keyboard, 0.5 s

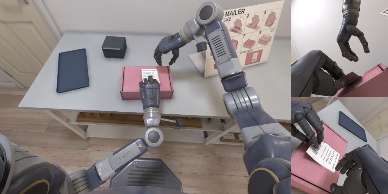R 90 428 453, -1 100 8, -100 -1 3, 30, tips 15 24 124, 21 69 126, 4 69 126, -13 70 121, -28 72 109. L 29 462 365, -6 44 90, 1 90 -44, 0, tips 15 -42 124, 21 -52 126, 5 -54 125, -12 -47 121, -28 -51 109. Base. Camera 563, 0 85 53, 100 0 0

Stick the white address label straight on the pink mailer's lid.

R> a12 f5 s1 L> a1 w1
